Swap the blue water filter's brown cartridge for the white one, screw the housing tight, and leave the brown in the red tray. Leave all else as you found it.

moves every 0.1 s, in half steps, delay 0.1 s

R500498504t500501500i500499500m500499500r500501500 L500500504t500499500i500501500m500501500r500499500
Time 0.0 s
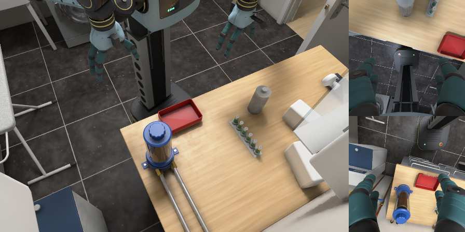C559 R458637377500600500574500567112t519434631i519566631m481566631r481434631e397601420 L555649415500600500425500433112t519566631i519434631m481434631r481566631e593607480

Rt500512500i500488500m500488500r500512500 L508500504498508500500t500488500i500512500m500512500r500488500
L520500501496520500500
Rt500511499i500489499m500489499r500511499 L538498500492536498500t500489500i500511500m500511500r500489500
Rt500511499i500490499m500490499r500510499 L552500499488552499500t500489500i500511500m500511500r500489500
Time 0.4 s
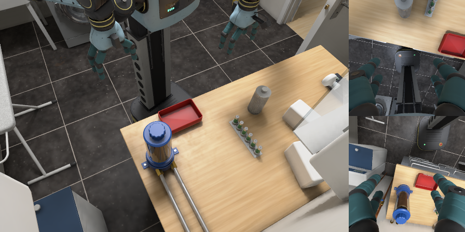C559 R458637377500600500574500567092t519446631i519554631m481554631r481446631e397601420 L558649415500600498419499441092t519554631i519445631m481445631r481555631e595608482

Rt500512500i500489500m500489500r500511500 L562500499486562497500t500499500i500501500m500501500r500499500
Rt500513500i500488500m500488500r500512500 L568500499486566495500t500491500i500514501m500514501r500486501
Rt500506500i500489500m500489500r500511500 L564500499488562495500t500496500i500504500m500504500r500496500
Rt500505500i500495500m500495500r500505500 L556500499488556495500
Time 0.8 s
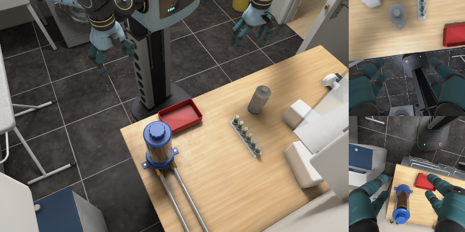C559 R458637378500600500574500567064t519460631i519540631m481540631r481460631e397601420 L570650414500599489402498480074t519545631i519455632m481455632r481545632e600612488

Ri500496500m500496500r500504500 L544500500490544495500t500497499i500504499m500504499r500496499
Rt500507500i500492500m500492500r500508500 L532500500492532494500t500486499i500520498m500520498r500480498
Rt500501500i500499500m500499500r500501500 L520498501496520496500t500499500i500501500m500501500r500499500
Rt500506499i500491499m500491499r500509499 L510498503t500505500i500495500m500495500r500505500
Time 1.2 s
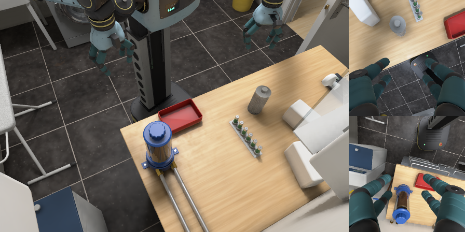C559 R458637378500600500574500567054t519465631i519536631m481536631r481464631e397601420 L575650413500599485400499498056t519537631i519465631m481465631r481535631e602614491

Rt500498500i500501500m500501500r500499500 Li500490500m500490500r500510500
Ri500502500m500502500r500498500
hold
hold
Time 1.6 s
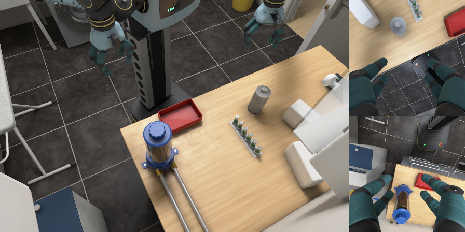C559 R458637377500600500574500567057t519463631i519536631m481536631r481464631e397601420 L576650413500599485400500499073t519545631i519456631m481456631r481544631e602614491

hold
hold
R500498506
L500498506
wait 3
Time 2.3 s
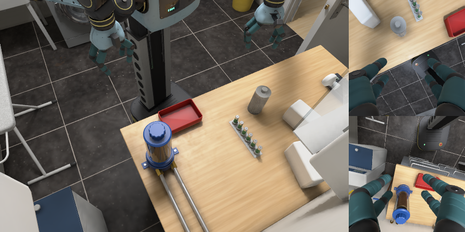C559 R458637378500600500574500567057t519463631i519537631m481537631r481463631e397601420 L576650414500599485400500499073t519545631i519455631m481455631r481545631e602614491

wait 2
R504502496498498496500
R509506486494496492500e493524482
R519510473491494486500e492540466
R530514460489494481500e492560450
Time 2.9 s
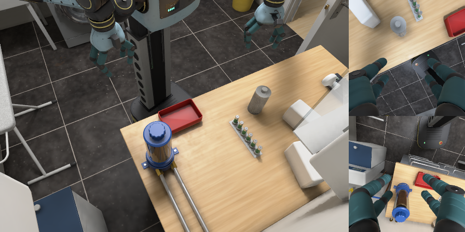C559 R459638375504600498573499568057t519463631i519537631m481537631r481463631e396604417 L576649414500599485400500499073t519545631i519455631m481455631r481545631e602614491

R546518450487492473500e499576436
R565520445488492467500e508590421
R587520448496492462500e525594409
R614518458508494460500e549590395
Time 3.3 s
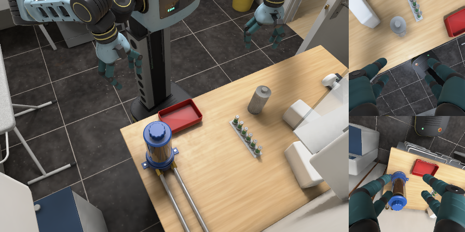C559 R470641366523597493569489572057t519463631i519537631m481537631r481463631e397619405 L575649414500599485400500499073t519545631i519455631m481455631r481545631e602614491

R639518475524494463500e576584388
R662514496538496468500e604564383 Le498500498
R677510519549494482500e629538389 Le500500500
R684498541548494498500e649498400 Le500500500
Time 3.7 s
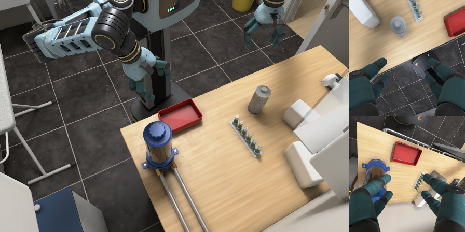C559 R496644363541590514562462568057t519463631i519537631m481537631r481463631e414631385 L575650414500599485400500499073t519545631i519455631m481455631r481545631e602614491

R679490559539496516500e660462420
R668484568523500529500e665434444
R646480569508508538500e657406472
R623478560494516542500e646392499
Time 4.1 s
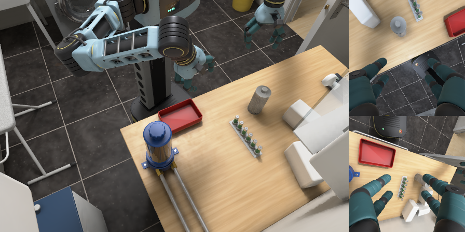C559 R525642374527591531567459562057t519463631i519537631m481537631r481463631e442622373 L576650414500599485400500499073t519545631i519455631m481455631r481545631e602614492

R598474545482522541500e625384524
R576472528474528537500e608388541
R555468513468530532500e587396552
R538466504467532524500e567412555
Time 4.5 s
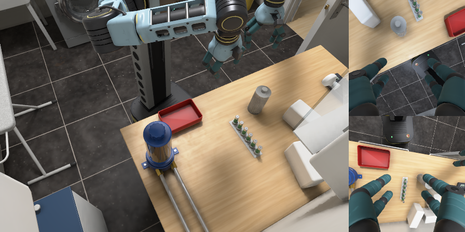C559 R540638379507598517582485555057t519463631i519537631m481537631r481463631e462603379 L576650414500599485400500499073t519545631i519455631m481455631r481545631e602614491

R526468499471528515500e549428552
R516472495477522511500e534450540
R508480496484514505500e523470527
hold
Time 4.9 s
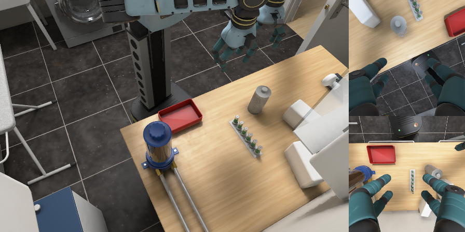C559 R544633378500600502590499544057t519463631i519537631m481537631r481463631e468593386 L576649414500599485400500499073t519545631i519455631m481455631r481545631e602614491

R500496502496502500500
R498498502
hold
hold
hold
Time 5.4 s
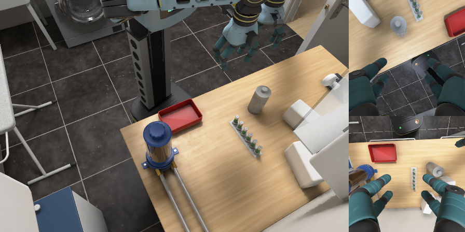C559 R544633378500600500590500543057t519463631i519537631m481537631r481463631e469592387 L576650414500599485400500499073t519545631i519455631m481455631r481545631e602614491

R498500502
hold
R496500500
hold
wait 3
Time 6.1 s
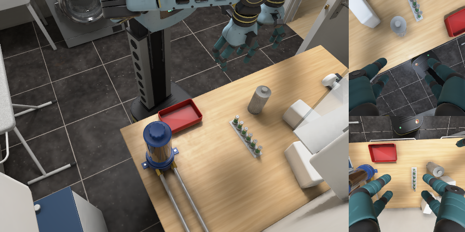C559 R543633377500600500590500543057t519463631i519537631m481537631r481463631e468592387 L576650414500599485400500499073t519545631i519455631m481455631r481545631e602614491

B502496497
B506486489
B511472478
B515460468
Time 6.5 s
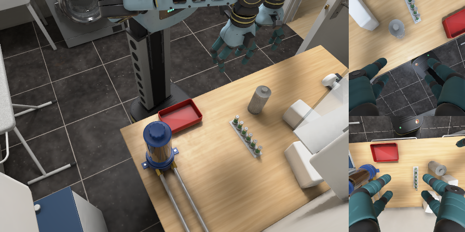C559 R536633369499600499592501539057t519463631i519537631m481537631r481463631e462592382 L569649404498599485400499504073t519545631i519455631m481455631r481545631e599614482

B519451460
B521445456
B521445456
B519449460
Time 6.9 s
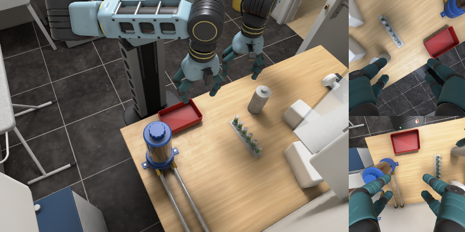C559 R509634342500600500596500528057t519463631i519537631m481537631r481463631e437592365 L547650373498599486401500515073t519545631i519455631m481455631r481545631e586614446

B516457466
B512467474
B508480484
hold
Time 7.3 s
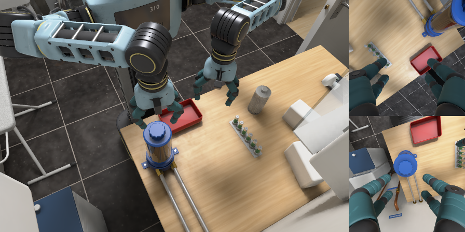C559 R488633327500600500598499520057t519463631i519537631m481537631r481463631e419592355 L529649355497599486403500523073t519545631i519455631m481455631r481545631e574614425

hold
L507500508498500501500
hold
hold
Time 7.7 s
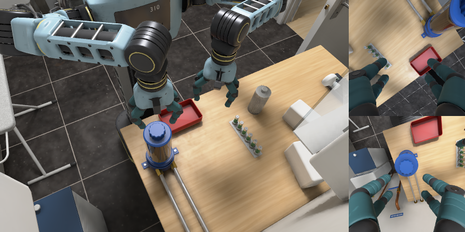C559 R491633329500600500598500520057t519463631i519537631m481537631r481463631e419592355 L530650357496599485403500523073t519545631i519455631m481455631r481545631e574614425

hold
hold
R502498506
hold
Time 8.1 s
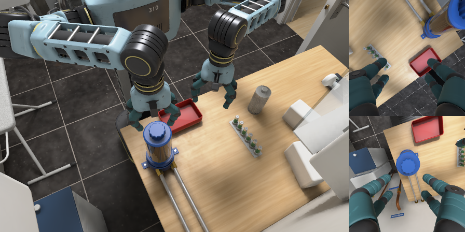C559 R489633328500600500598500520057t519463631i519537631m481537631r481463631e419592355 L529650355497599485403500523073t519545631i519455631m481455631r481545631e574614425

L501498504
hold
hold
E505500
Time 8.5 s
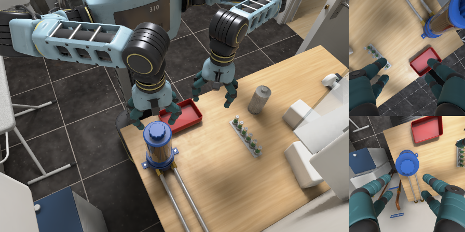C559 R490633328500600500598500520057t519463631i519537631m481537631r481463631e419592355 L530650356496599485403500523073t519545631i519455631m481455631r481545631e574614425

E523502
E553504
E587506
E616508
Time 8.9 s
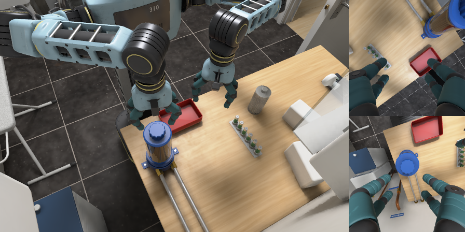C559 R490633328500600500598500520057t519463631i519537631m481537631r481463631e419592355 L530650356496599485403500523073t519545631i519455631m481455631r481545631e574614425

E635509
E640510
E631509
E609508
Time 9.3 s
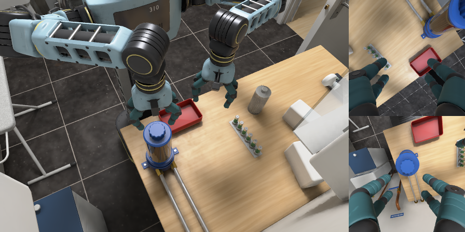C559 R490633328500600500598500520057t519463631i519537631m481537631r481463631e419592355 L530650356496599485403500523073t519545631i519455631m481455631r481545631e574614425

E576505
hold
hold
hold
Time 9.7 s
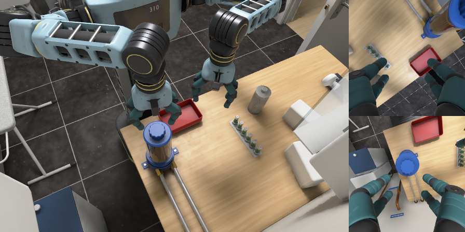C559 R490633328500600500598500520057t519463631i519537631m481537631r481463631e419592355 L530650356496599485403500523073t519545631i519455631m481455631r481545631e574614425

hold
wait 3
R498522509500508500500t500502500i500497500m500497500r500503500
R498548514500516500500t500508499i500488498m500488498r500512498
R497572521500524500500t500504500i500495500m500495500r500505500
